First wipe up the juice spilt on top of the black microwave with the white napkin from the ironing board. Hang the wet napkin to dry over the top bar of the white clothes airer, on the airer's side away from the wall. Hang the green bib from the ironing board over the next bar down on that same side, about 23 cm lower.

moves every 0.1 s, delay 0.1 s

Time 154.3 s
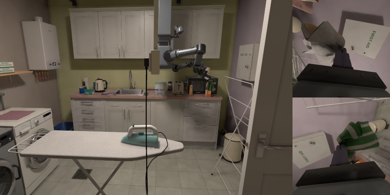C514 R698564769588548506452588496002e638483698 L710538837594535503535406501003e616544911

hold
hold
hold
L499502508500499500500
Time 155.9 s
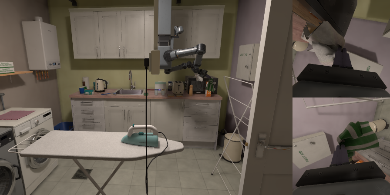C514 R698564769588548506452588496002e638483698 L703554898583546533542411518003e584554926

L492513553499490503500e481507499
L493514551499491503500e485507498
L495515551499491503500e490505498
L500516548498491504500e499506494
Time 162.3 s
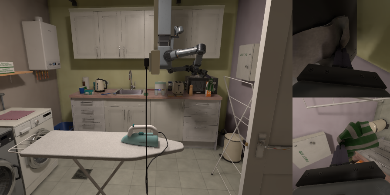C514 R698564769588548506452588496002e638483698 L713579973558562553545421542003e593551924

L470504505
L486504504
L510504502
L530504500
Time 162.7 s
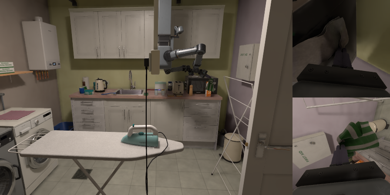C514 R698564769588548506452588496002e638483698 L707579975558562553545422543003e588553925

L542504498
L544504496
L541503497
L535503498
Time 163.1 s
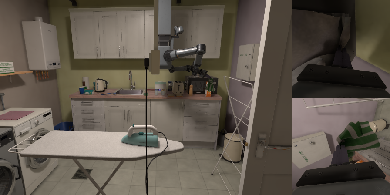C514 R698564769588548506452588496002e638483698 L725579974557562553545422543003e606545920

L510503499
L482503501
L467503504
L468503504
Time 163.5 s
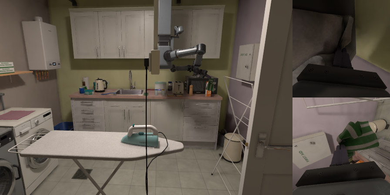C514 R698564769588548506452588496002e638483698 L722579975558562553545422542003e603546922

L481503502
L493503500
hold
hold
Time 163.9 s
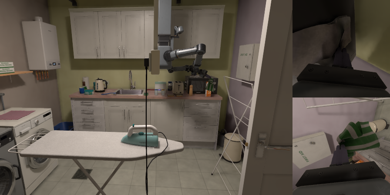C514 R698564769588548506452588496002e638483698 L717579975558562553545422542003e598548923

hold
hold
hold
hold
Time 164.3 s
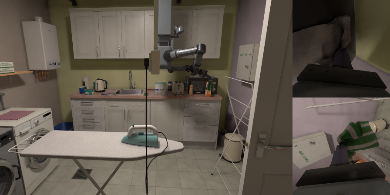C514 R698564769588548506452588496002e638483698 L717579975558562553545422542003e598548923

hold
L498497496500501500500
L497489492501503499500
L498474486503506497500
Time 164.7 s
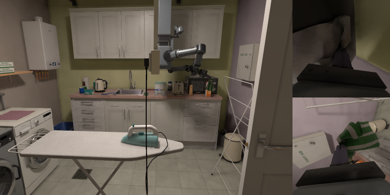C514 R698564769588548506452588496002e638483698 L716577974559561552546421541003e596549924

L498463481504509495500
L498459476505510495500
L497460472505510494500
L497464465504510494500
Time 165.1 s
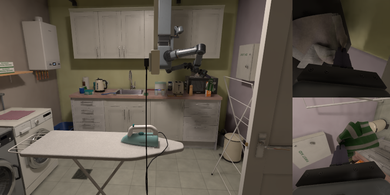C514 R698564769588548506452588496002e638483698 L715560963571552547544415529003e589550927

L497470460503510495500
L497475456502509495500
L496478454502509495500e492510494
L496480453502509495500
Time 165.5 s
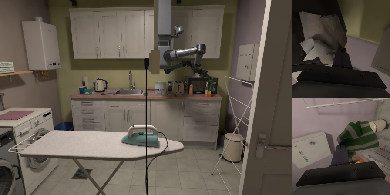C514 R698564769588548506452588496002e638483698 L713548944581545538541411519003e585553926

L497481452502509495500
L497484452502508496500
L497487451501507497500
L498492450500507498500
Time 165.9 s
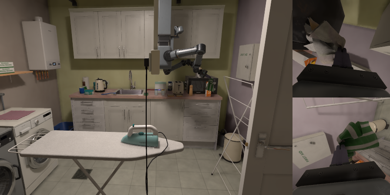C514 R698564769588548506452588496002e638483698 L711541923587539529537408512003e584556924

L499496449500506499500
L499497448500506499500
L499497448500506499500
L499498449500506499500
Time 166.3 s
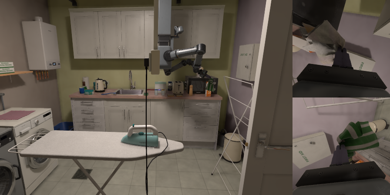C514 R698564769588548506452588496002e638483698 L710539899590538521537407509003e587558920

L499498449500506499500
L499498448500506499500
L498498448500506499500
L498498449500506499500
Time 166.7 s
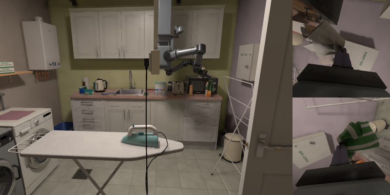C514 R698564769588548506452588496002e638483698 L708538876592536513536407505003e593557918

L499498450500506499500
L499498451500506499500
L498498455500505500500
L498499467500504500500
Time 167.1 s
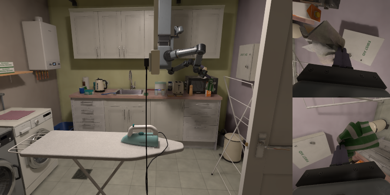C514 R698564769588548506452588496002e638483698 L707537855593536505536407502003e602553916

L500499479
L500500491
L500500497500501500500
hold
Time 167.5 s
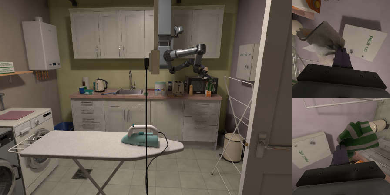C514 R698564769588548506452588496002e638483698 L707537849593536503536407502003e605552915

hold
hold
L500499501
B499497500
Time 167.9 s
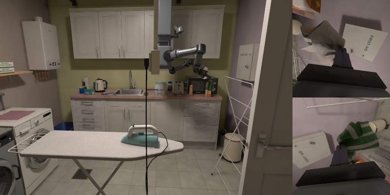C514 R698564769588548506452588496002e638483698 L707537849593536503536407502003e605552914

B498491500
B497483500
B496475500
B495469500
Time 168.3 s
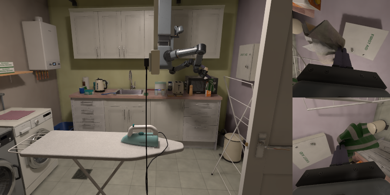C514 R697564762588548506452588497002e637483691 L706537843593536502536407501003e604552907

B493463500
B492457500
B492451500
B491446500
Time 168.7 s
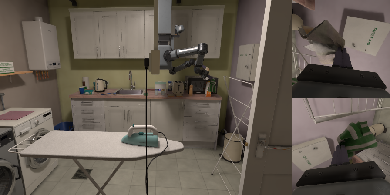C514 R695564743588548506452588496002e635483672 L704537824593536503536407501003e602552888

B490442501
B489438501
B489435500
B488433500
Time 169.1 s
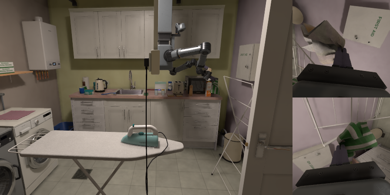C514 R692564715588548506452588496002e632483645 L701537796593536503536407502003e599552861

B488432500
B488432500
B488431500
B488432500
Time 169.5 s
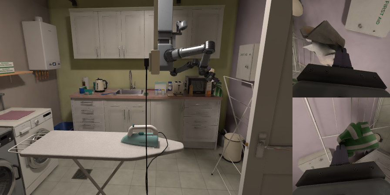C514 R689564684588548506452588496002e629483614 L698537765593536503536407502003e595552830

B489434500
B489436501
B489439501
B490443500
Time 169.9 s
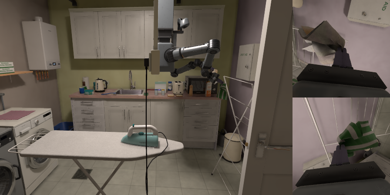C514 R686564655588548506452588496002e626483585 L695537736593536503536407502003e592552801

B491448500
B492453500
B493458500
B494464500
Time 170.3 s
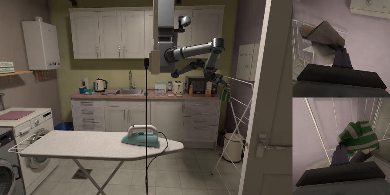C514 R684564634588548506452588496002e624483563 L693537714593536503536407502003e590552779

B495470500
B496477500
B497485500
B498492500
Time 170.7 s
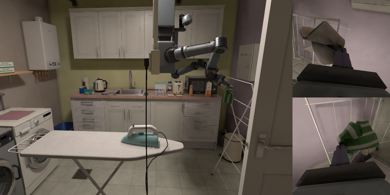C514 R683564623588548506452588496002e623483552 L692537703593536503536407502003e589552768

hold
hold
hold
hold
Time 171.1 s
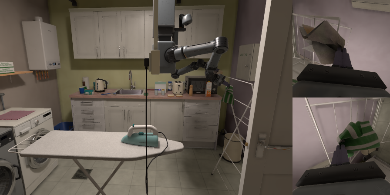C514 R682564622588548506452588496002e623483552 L691537703593536503536407502003e589552768

hold
hold
hold
hold
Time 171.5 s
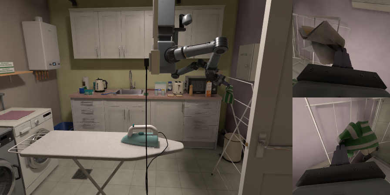C514 R682564622588548506452588496002e623483552 L691537703593536503536407502003e589552768

hold
hold
hold
hold
